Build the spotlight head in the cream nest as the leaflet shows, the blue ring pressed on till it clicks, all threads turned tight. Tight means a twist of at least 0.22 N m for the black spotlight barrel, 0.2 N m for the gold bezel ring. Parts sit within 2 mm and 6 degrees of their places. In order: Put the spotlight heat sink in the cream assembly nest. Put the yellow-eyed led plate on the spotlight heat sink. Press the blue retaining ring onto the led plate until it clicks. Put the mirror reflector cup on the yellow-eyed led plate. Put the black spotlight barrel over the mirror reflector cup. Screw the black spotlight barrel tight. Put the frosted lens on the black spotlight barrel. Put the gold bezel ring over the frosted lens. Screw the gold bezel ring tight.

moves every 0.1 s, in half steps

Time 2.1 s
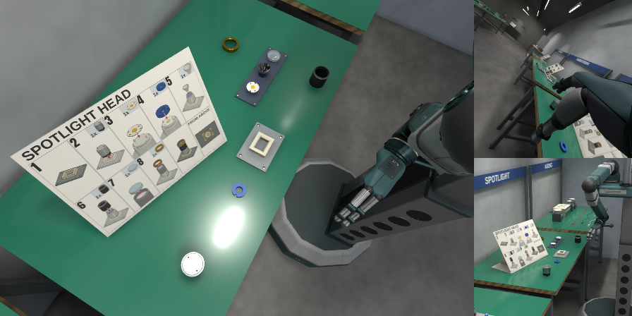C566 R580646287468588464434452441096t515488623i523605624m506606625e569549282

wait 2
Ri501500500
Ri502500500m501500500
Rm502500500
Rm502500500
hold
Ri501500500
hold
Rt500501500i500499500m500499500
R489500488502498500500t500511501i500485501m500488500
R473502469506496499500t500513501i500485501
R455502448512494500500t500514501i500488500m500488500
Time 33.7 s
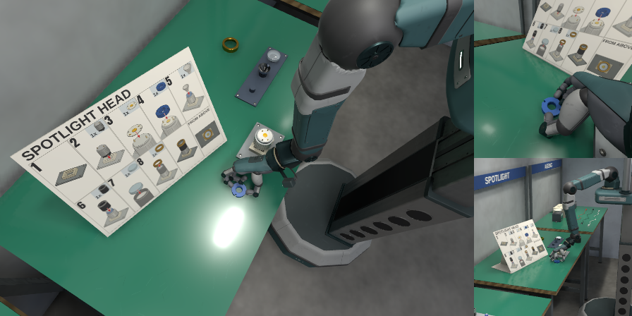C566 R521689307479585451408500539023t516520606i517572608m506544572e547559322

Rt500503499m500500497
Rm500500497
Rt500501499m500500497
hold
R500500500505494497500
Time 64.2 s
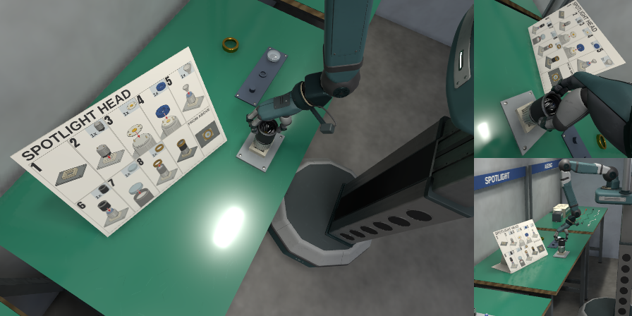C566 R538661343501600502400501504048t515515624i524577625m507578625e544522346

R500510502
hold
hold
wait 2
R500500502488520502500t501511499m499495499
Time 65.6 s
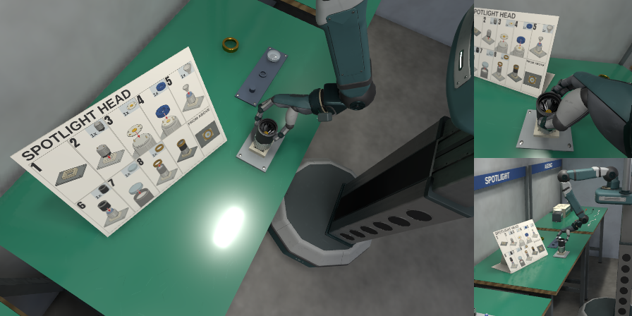C566 R538662344454579458433501574048t515515624i524577626m506578625e544544352

R509508502472524534500
R504504501484512520500
R502502502
hold
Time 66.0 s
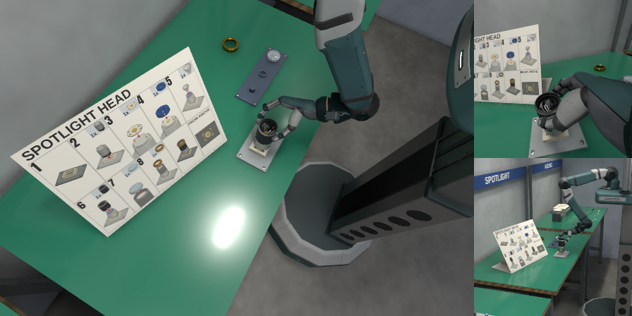C566 R539662344438565455442501581048t515515624i524577626m506578625e545554353

R502502500500500502500
hold
R500500500
Rt500509499i500496499m500496499
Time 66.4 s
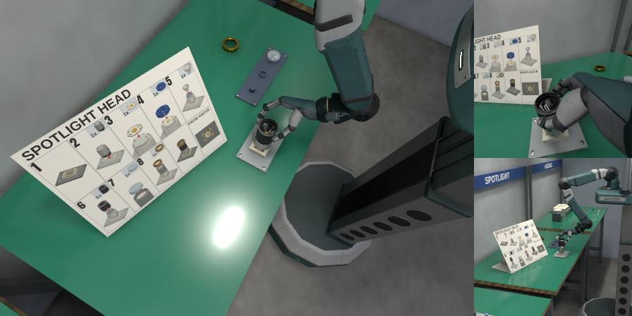C566 R539662344438564455442500581048t516514624i524577626m506578625e545555353

R500500500500500498500t500503500i500499500m500499500
R500500500503498495500t500499500i500501500m500501500
R496498499513490485500t500497500i500503500m500503500
R494496499523480473500t500496500i500504500m500503500
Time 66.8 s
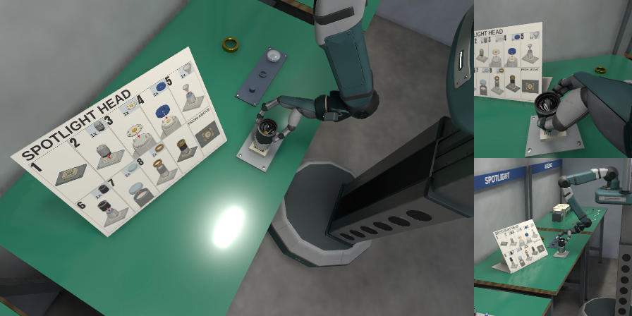C566 R539663344445571457438500578053t516512624i524580626m506580625e545552353

R489494498535468462500
R489492496544454456500t500499500i500503500
R488492492553440459500i500501500m500501500
R488492492556428464500t500501500
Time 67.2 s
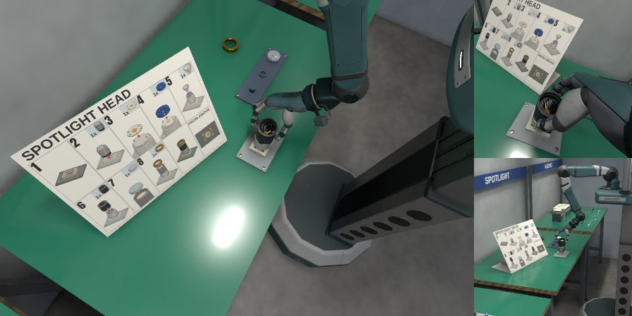C566 R538662344482594472414499551057t516510624i524583626m506582625e543533351

R490494490560420474500
R494496489560414482500t499501500
R497500486562412492500
R502500487562414502500
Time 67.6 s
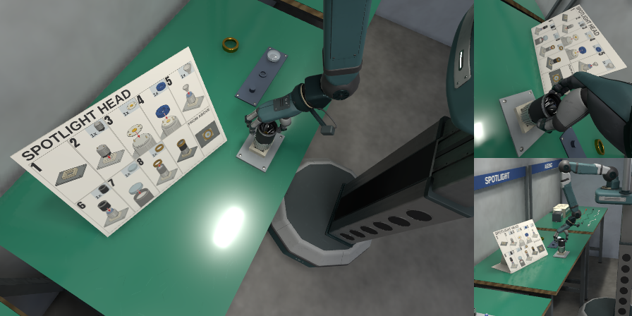C566 R537662343498599512400499491057t515511624i524583626m506582625e544524346

R505502487562416512500
R510504488562420522500
R510506490562428533500
R511508492556440538500
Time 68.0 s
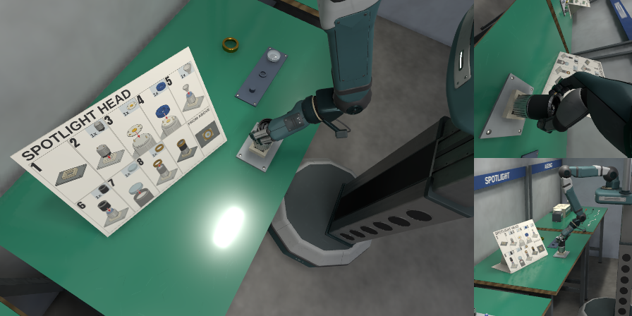C566 R538662343471586542417499444056t515511624i524583626m506582625e543532339

R509508496546456538500
R508506498535470532500
R506504499520484520500
hold
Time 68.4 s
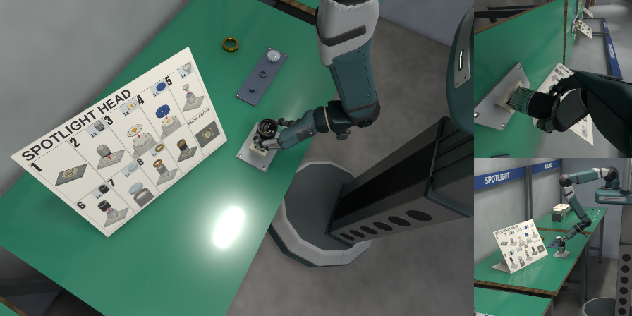C566 R538663342444565552433501426056t515511624i524583626m506582625e543547337

hold
hold
R500500500498502498500t500505500i500495500m500495500
hold
R498500500498502498500t501500500i500495499m500495500
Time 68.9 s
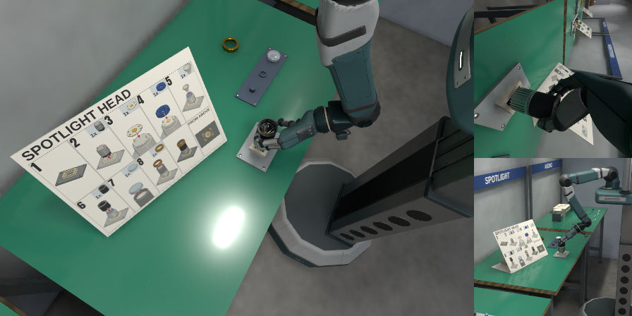C566 R539663342444565552432500426052t515513624i524580626m506580625e543547337

Ri500494500m501500500
R498498500497502496500t501502500i500499500
Rt500508500i499499500m500498500
Rt500512499i499497499m500496499
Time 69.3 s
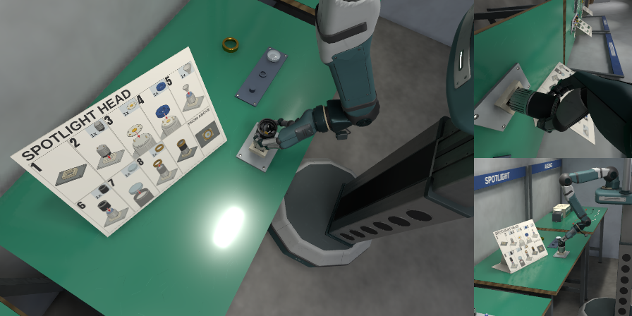C566 R538662342446566551431500427051t515512625i524578626m507578625e543546337

R500500502497502496500t500512499i499495499m500495499
R498498502485512487500t500512499i499494499m500494499
R495496503473522475500
R491494504459538467500
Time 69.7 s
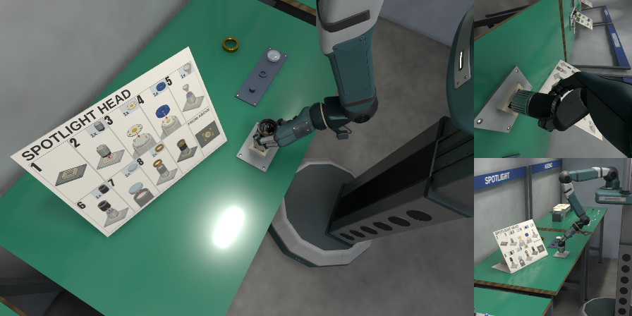C566 R538663342453573549428500431048t514514625i524577625m507577625e542540338

R489492506450552463500
R489492508442566467500
R490494510438576474500
R494496511438584484500t503511498
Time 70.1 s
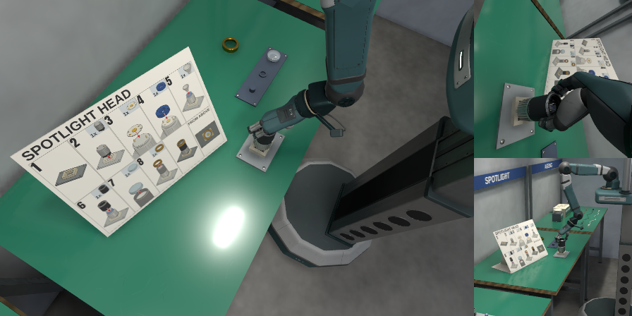C566 R538662343489595529406499465048t513514625i524577625m507577625e543526343

R496498513440586494500
R500500512440586504500
R504500511441586512500
R508502511441582522500
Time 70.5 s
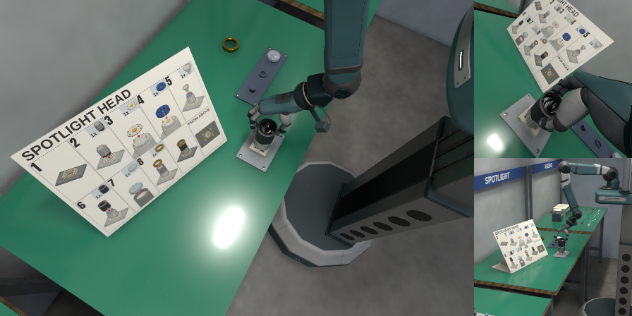C566 R538662343496599488404499527048t514514624i524577625m507577625e544526349

R508504511443574532500
R510506508447564539500
R511508506450554545500
R511508504460540543500
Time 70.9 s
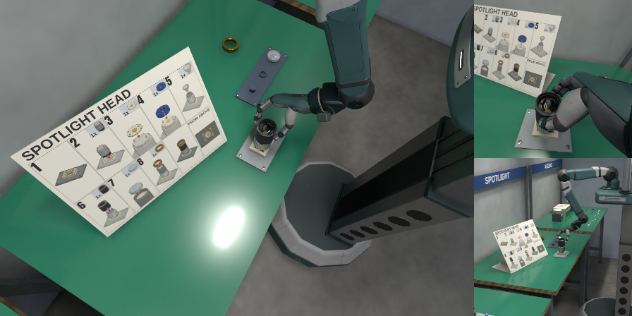C566 R538662344461583461429500570048t514514624i524577625m507577625e544543352

R509506502469526537500
R504504501482514522500
hold
hold
